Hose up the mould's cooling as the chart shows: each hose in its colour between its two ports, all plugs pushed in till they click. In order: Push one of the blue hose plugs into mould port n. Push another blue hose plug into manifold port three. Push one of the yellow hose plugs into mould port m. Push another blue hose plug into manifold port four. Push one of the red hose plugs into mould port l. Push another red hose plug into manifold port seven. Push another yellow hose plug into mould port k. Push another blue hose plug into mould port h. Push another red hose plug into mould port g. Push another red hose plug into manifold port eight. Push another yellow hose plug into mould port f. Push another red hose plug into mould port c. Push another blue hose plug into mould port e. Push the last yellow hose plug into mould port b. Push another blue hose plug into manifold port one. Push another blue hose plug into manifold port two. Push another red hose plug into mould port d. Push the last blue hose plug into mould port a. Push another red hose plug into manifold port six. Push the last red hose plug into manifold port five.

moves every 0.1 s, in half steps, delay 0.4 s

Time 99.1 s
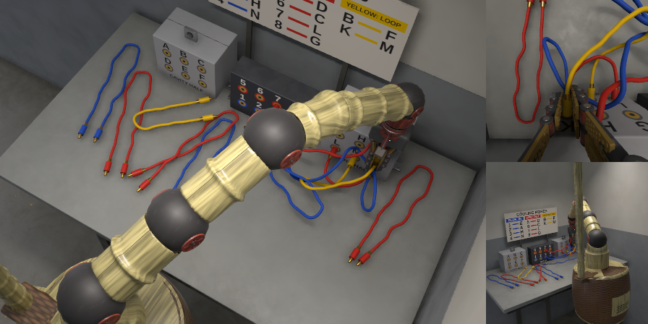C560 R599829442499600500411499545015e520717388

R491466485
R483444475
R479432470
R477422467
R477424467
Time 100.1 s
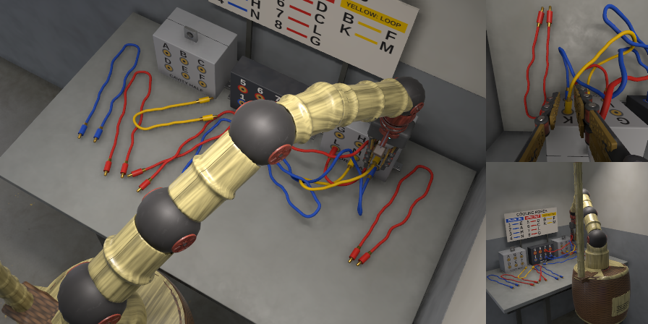C560 R595815435502600501410501544026e512701381

hold
R496494498
hold
hold
hold
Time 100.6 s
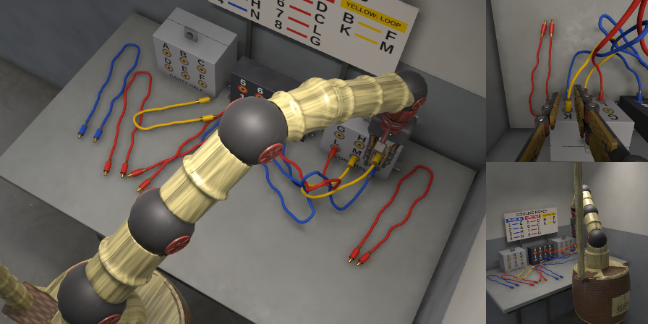C560 R592805431502600501411501545026e509695377

hold
R496494498
hold
hold
hold
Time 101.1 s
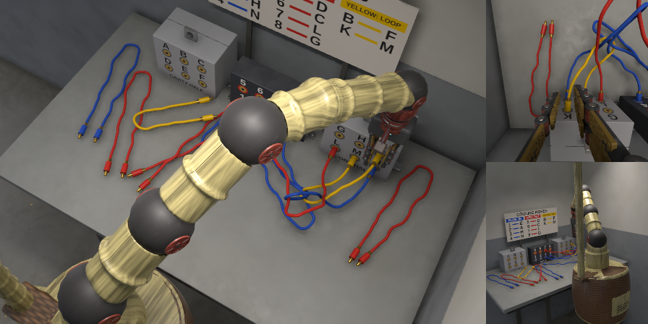C560 R592804431502600501411501545026e509695377

R477502510501496502500
R457508523501488502500
R430514540501480502500
R414518549500474500500
R405522554500472500500
R406522555500472500500
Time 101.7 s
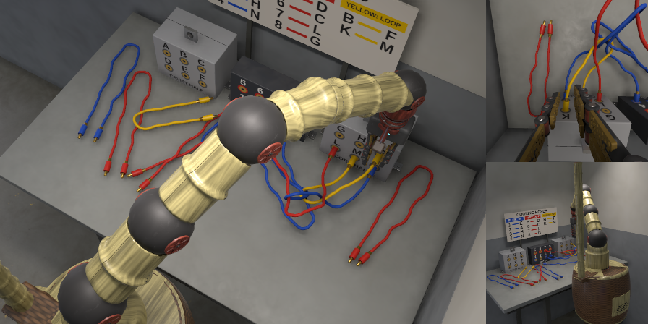C560 R590805432501600501410500543026e508695377

R405522554498472501500
R405522554498472501500
R405522554501472502500
R406522555501472502500
R408522554500472500500
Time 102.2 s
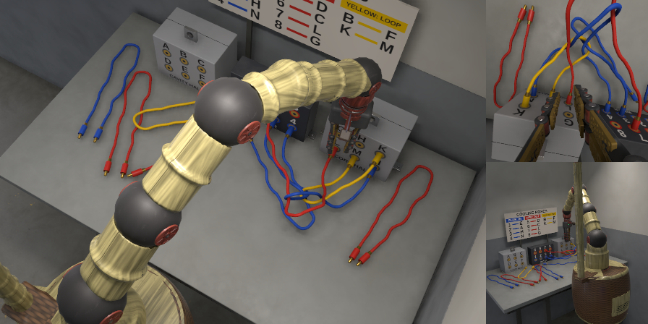C560 R569811445501600501402500522026e499691383

R407522553500472500500
R405524554501472502500
R408522554501472502500
R409528553501472502500
R413536550500472500500
